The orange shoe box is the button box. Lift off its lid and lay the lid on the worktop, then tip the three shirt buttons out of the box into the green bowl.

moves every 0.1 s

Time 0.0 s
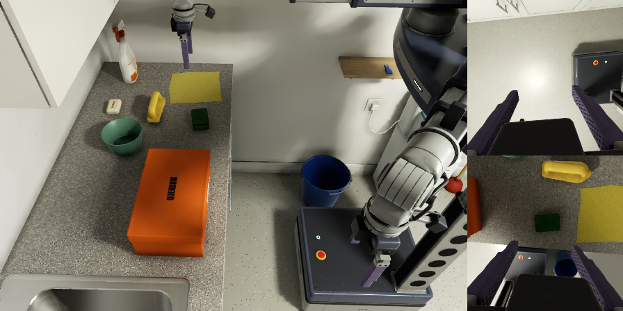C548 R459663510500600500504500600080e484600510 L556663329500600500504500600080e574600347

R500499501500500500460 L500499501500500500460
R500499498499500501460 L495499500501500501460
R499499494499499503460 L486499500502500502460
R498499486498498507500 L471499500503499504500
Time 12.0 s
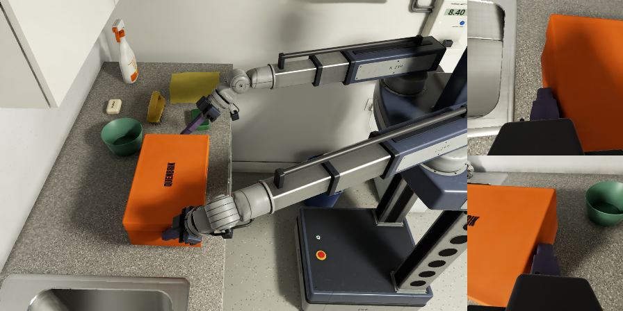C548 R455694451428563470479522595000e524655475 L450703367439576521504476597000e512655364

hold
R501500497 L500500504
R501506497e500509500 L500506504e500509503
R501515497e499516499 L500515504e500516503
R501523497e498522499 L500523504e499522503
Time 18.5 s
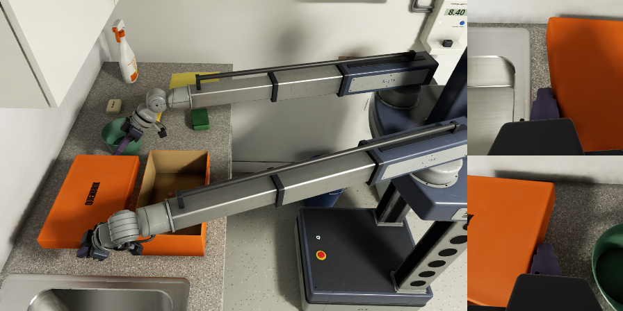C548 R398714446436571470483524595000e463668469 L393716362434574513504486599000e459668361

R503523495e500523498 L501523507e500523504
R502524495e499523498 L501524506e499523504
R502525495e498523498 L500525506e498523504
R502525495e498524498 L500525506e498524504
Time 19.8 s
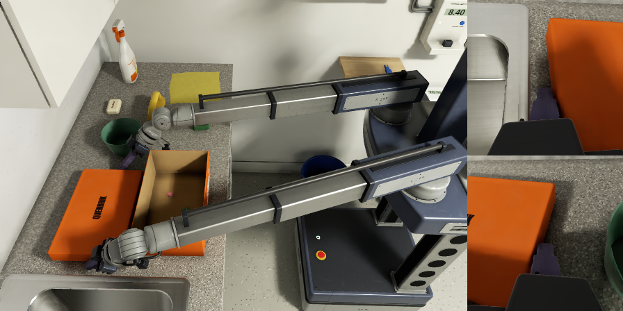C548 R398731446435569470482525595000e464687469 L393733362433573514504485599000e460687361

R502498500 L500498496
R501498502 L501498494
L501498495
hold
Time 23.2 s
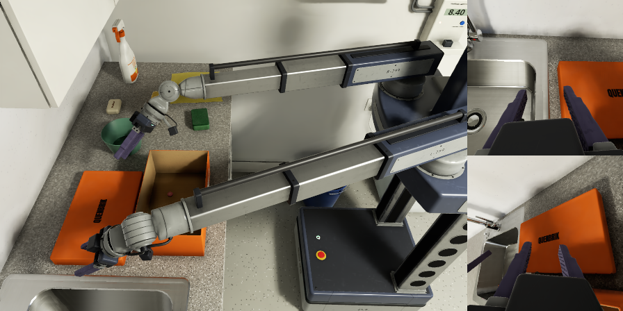C548 R412695428439557444512576564040e473659468 L402702350428569508498487599059e470659355

R531489476476506483500 L515495489499497502500
R533491478478505481500 L514495489499497502500
R535493479479504479500 L514494488499497503500
R537494481481504478500 L515494488499497503500
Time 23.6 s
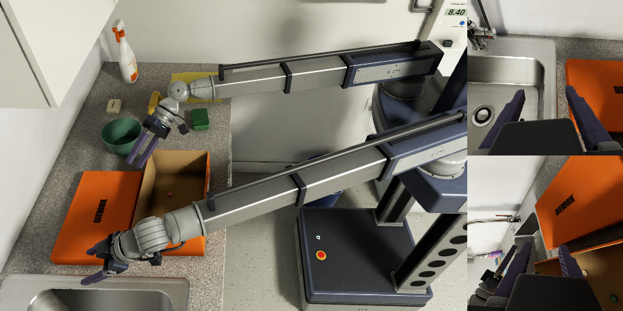C548 R425692419450553432539585537040e480659467 L407701345426567504495488599060e476659353

R538496483483504477500 L515494489499497502500
R539498486486504475500 L515495489499497502500
R541500487487504473500 L515495489499497502500
R542502490490504473500 L516494489499497502500
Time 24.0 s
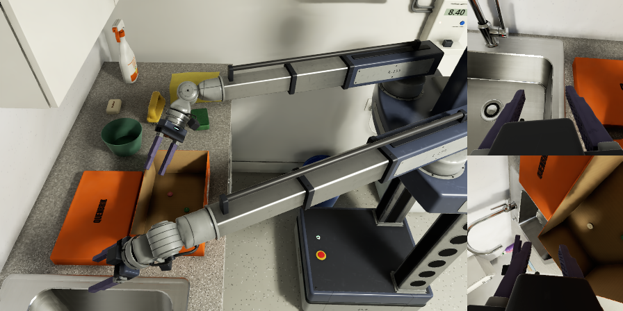C548 R440692412464553423568571516040e487659466 L413699340424565500491489599060e483659351

R542504492492504472500 L515494490499497503500
R543506495495504471500 L516494489498497503500
R543507498497505471500 L516494489498497502500
R544509501499506471500 L517494488499497503500
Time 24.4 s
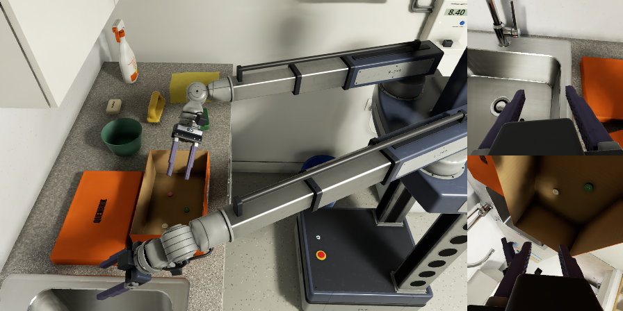C548 R458695409480558421592539506040e493659465 L419698335422562495487491599060e490659349

R543510503501507472500 L516494489499497503500
R540510504503507474500 L516494490499497502500
R533508505504506478500 L514495492499497502500
R524506505503505484500 L511495494499498502500
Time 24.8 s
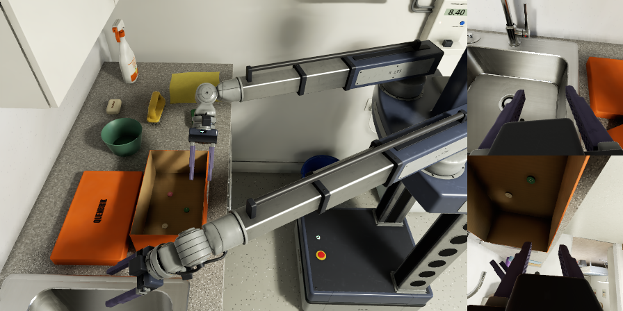C548 R473699410494564424600506497040e500659465 L424696331420559492483491598060e497659347

R515503503502503491500 L506497497499499501500
R508501502501501496500 L503498499
hold
hold
R500499501500500500500 L501498501
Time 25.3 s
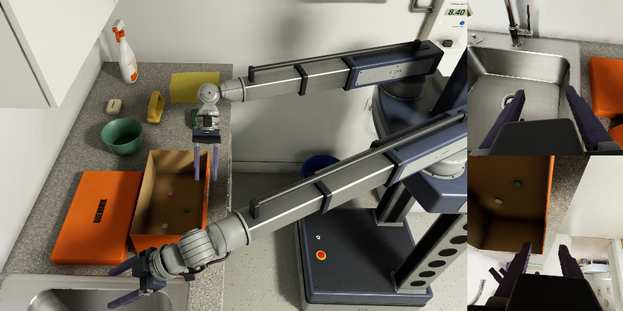C548 R475700411496566425600500495040e502659465 L425696330420559491483492598060e498659347

hold
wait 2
L501498502
hold
hold
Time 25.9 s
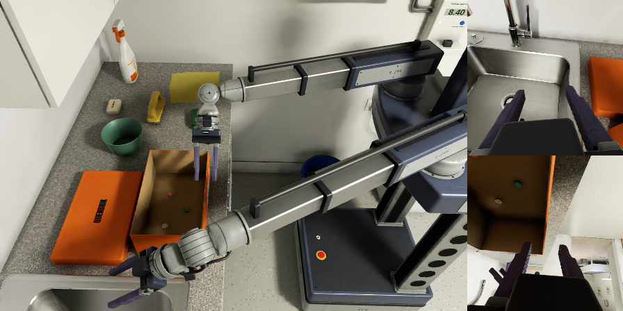C548 R475700411496566425600500495040e502659465 L426696330420559491483492598060e498659347

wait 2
R501504501e500505500 L501503501e501505500
R501512501e500514500 L501511501e501514500
R501521501e500520499 L501521500e500520500
R500526500e500524498 L501526500e499524499
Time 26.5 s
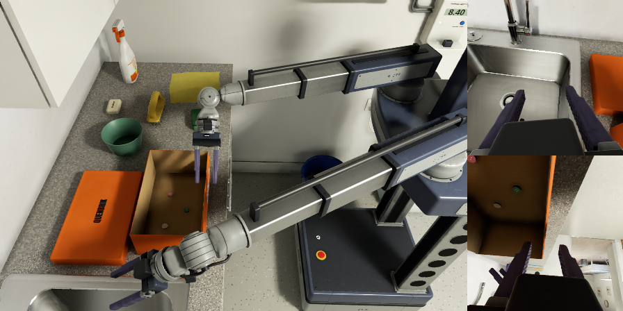C548 R475705411496566425600500495040e502663465 L426700330420559491483492598060e498663347

R500528500e499524498 L501527501e498524500
R501525501e500524499 L501524501e499524500
R501518501e500522502 L501517501e502522500
R501509501e500513502 L501509500e502513500
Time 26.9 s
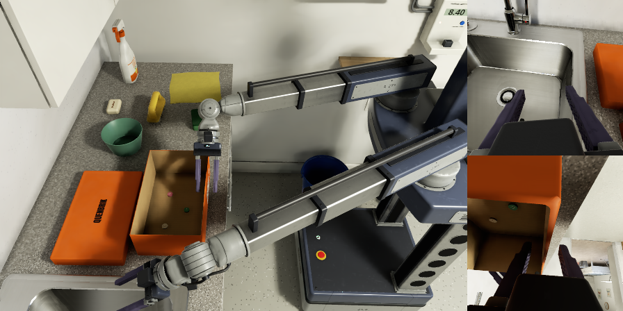C548 R475715411497566425600500495040e502673464 L426710330420559491483492598060e498673347

L501501501
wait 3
R501499501500500500460
hold
hold
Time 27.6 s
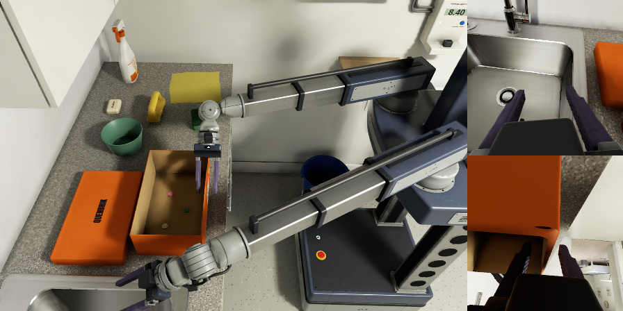C548 R475715411496566425600500495040e502674465 L426711330420559491483492598060e499674347

hold
hold
hold
hold
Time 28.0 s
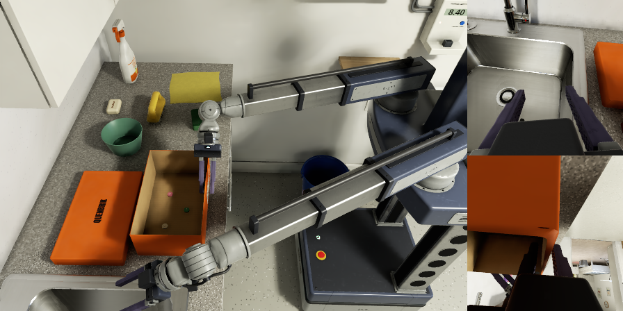C548 R475715411497566425600500495016e502674465 L426711330420559491483492598060e499674347

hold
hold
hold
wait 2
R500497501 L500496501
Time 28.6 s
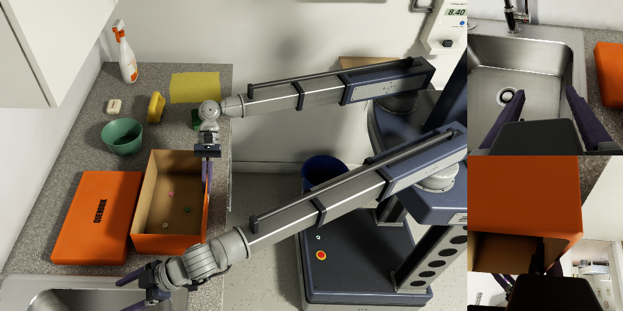C548 R475715411497566425600500495003e502674465 L426711330420559491483492598060e499674347

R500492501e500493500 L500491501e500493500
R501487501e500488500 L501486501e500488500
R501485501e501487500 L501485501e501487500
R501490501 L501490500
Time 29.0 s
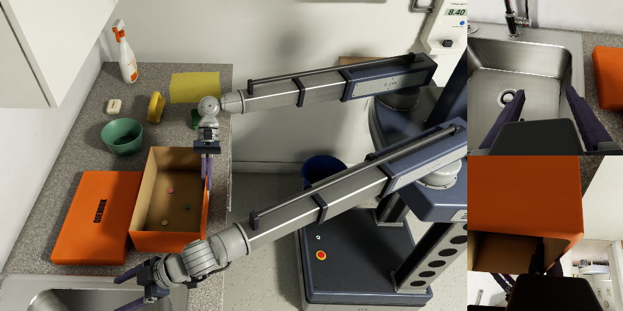C548 R475711411497566425600500495004e502670465 L426707330420559491483492598060e499670347

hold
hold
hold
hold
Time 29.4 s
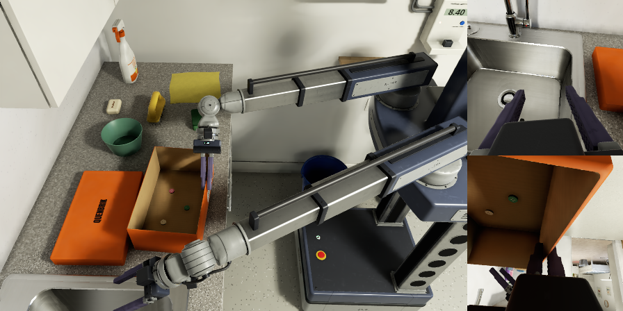C548 R475711411496565424600500495006e502670465 L426707330419559491483492598060e499670347

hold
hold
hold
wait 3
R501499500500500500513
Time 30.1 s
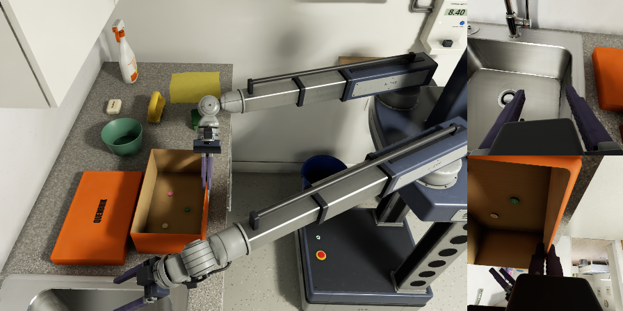C548 R475711411497565424600500496003e502670465 L426707330419559491483492598060e499670347

hold
hold
L501498501
hold
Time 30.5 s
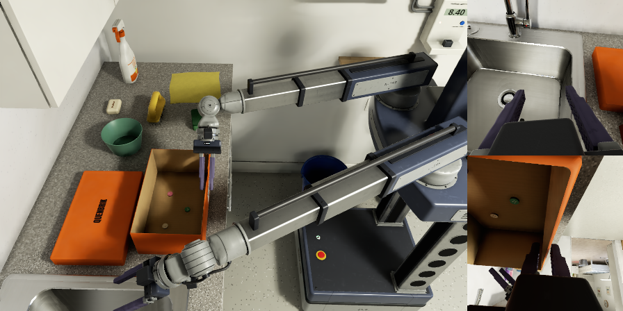C548 R475711411497566425600500496016e502670465 L426707330419559491483492598060e499670347

hold
R500500501 L501499501
R500505501e500506500 L501504501e500506500
R501510501e500511500 L501510501e500511500
R501512501e501513500 L500511501e500513500
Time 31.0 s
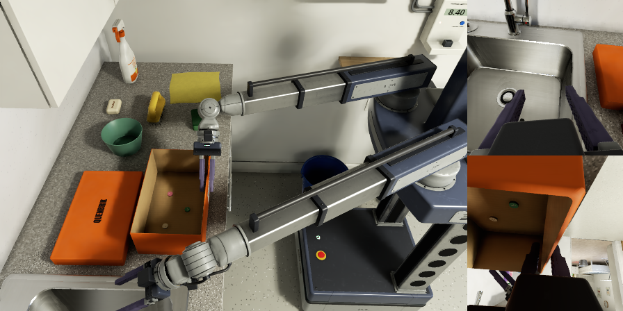C548 R475714411497566425600500496016e501672464 L426710330420559491483492598060e499672347

Re501508500 L500506501e500508500
R500501501
hold
R501499501
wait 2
R501499501500500500484
hold
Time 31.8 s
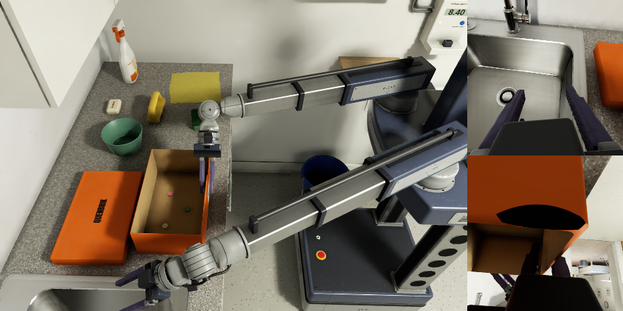C548 R475715411497566425600500496016e502674464 L426711330420559491483492598060e498674347

hold
hold
hold
hold
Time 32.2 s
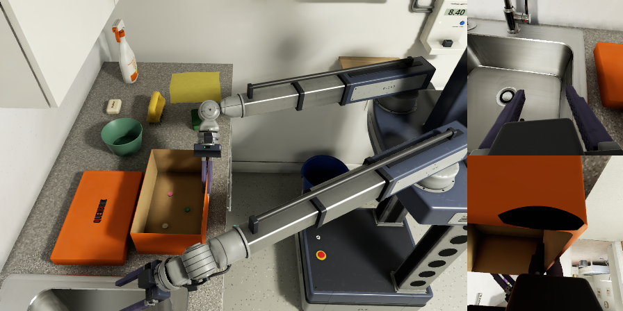C548 R475715411497566425600500496003e502674464 L426711330420559491483492598060e498674347

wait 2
R500497501 L501496501
R500492501e500494500 L501492501e501494500
R501487501e501489500 L501487501e500489500
R501486501e501488500 L501486501e500488500
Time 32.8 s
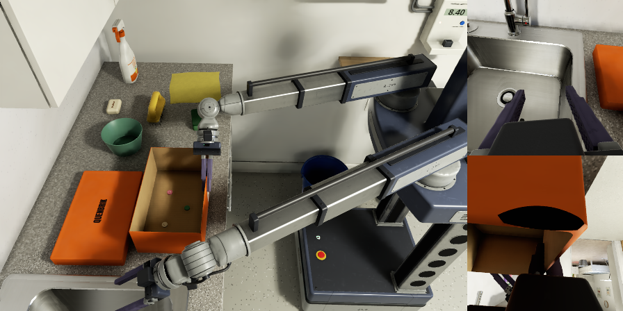C548 R475712411497566425600499496003e501672464 L426708330420559491483492598060e499672347

R501491501 L501491501
hold
hold
hold
R501498501500500501500
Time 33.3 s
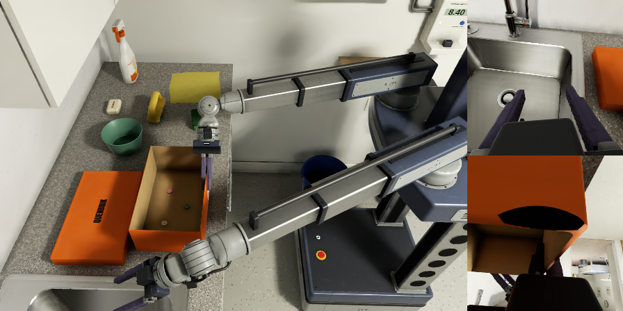C548 R475711411497566425600499496003e501670465 L426707330420559491483492598060e499670347

hold
R501498501500500502500
R501497503499501503500
R502496506499501507500
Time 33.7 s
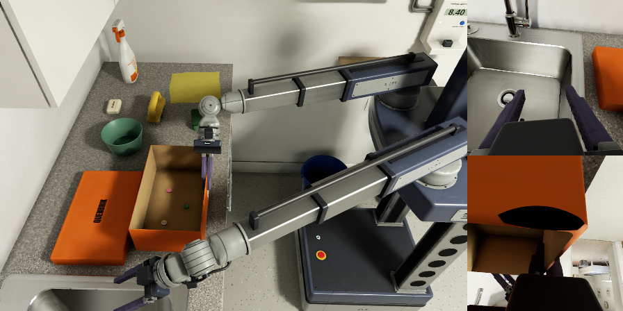C548 R475711411495565425600502495003e503670465 L426707330420559491483492598060e499670347

R502496511499502512500
R501496516500504516500
R499495520501506517500
R496495524503507518500
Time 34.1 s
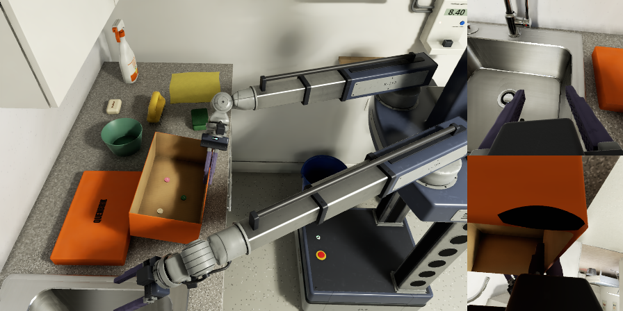C548 R475710417479564426597521490003e513670469 L426707330420559491483492598060e499670347

R492496528505509518500
R490497531507510518500
R488496533508510517500
R486495535509510516500
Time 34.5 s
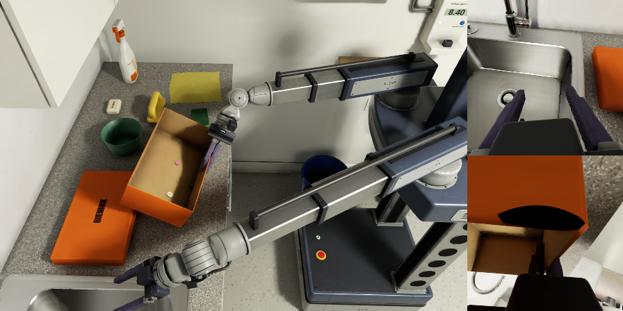C548 R472709429455562436587545482003e525670474 L426707330420559491483492598060e499670347

R484494537509511516500
R483492538510511515500
R483491538510511515500
R482489539510511515500
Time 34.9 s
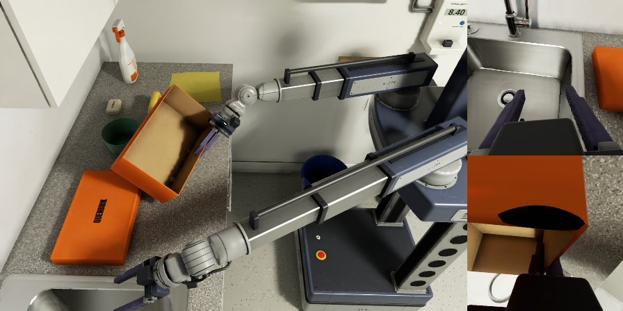C548 R465707444434558453573565477003e531670478 L426707330420559491483492598060e499670347

R480487540511511515500
R479485541512510514500
R478483541512509514500
R476482540513509514500
